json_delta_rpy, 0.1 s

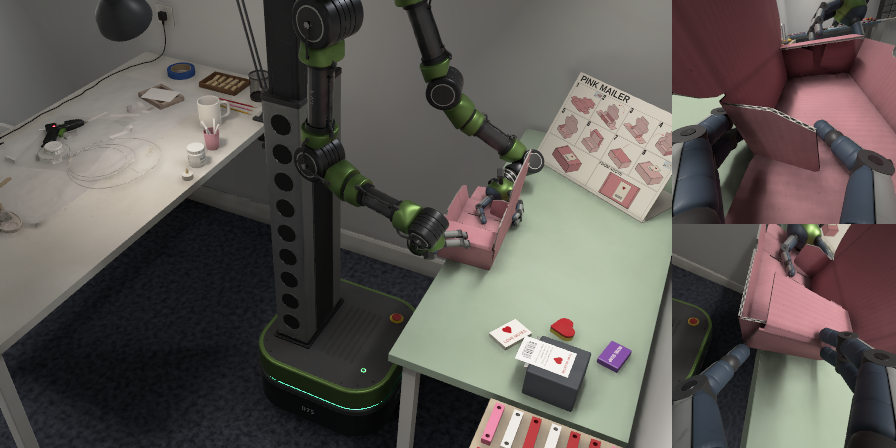R 384 -132 857, 29 76 -58, 82 12 57, 77, tips 0 -47 145, 12 46 146, -12 48 146. L 455 90 822, 25 -95 -21, -95 -20 -24, 69, tips 0 42 145, 12 -45 147, -12 -42 147. Base. Camera 803 -1580 2052, -37 71 -60, 89 46 0

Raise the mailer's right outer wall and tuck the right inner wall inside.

{"right": {"position": {"x": -5.9, "y": 2.3, "z": 0.5}, "rotation": {"roll": 0.0, "pitch": 1.4, "yaw": -2.7}}, "left": {"grip": 0.54}}
